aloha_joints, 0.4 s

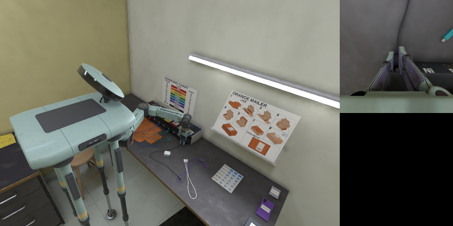R joints -36 91 90 101 -91 -89 -67, 722 -130 791, 0 0 -100, -3 100 0, 10. Torso joints 613. Base. Camera -205 -777 1808, 63 56 -55, 70 -71 8
[-0.624, 1.593, 1.576, 1.761, -1.591, -1.561, -1.167, 0.08, 0.613, 0.000, 0.000, 0.000]

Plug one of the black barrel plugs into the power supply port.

[-0.626, 1.593, 1.576, 1.770, -1.587, -1.559, -1.176, 0.18, 0.613, 0.000, 0.000, 0.000]
